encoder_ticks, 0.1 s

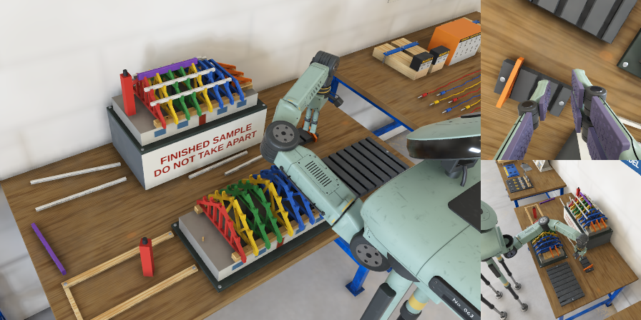R joints -15 104 82 81 76 101 87, 733 -257 134, -1 0 -100, -42 91 1, 24. Torso joints 616. Base. Camera -60 701 1062, 57 -46 -68, -58 -81 7
1878,3236,2980,2965,2917,3192,3040,24,616,0,0,2048

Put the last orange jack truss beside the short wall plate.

1936,3226,2994,2877,2944,3192,3175,24,616,0,0,2048
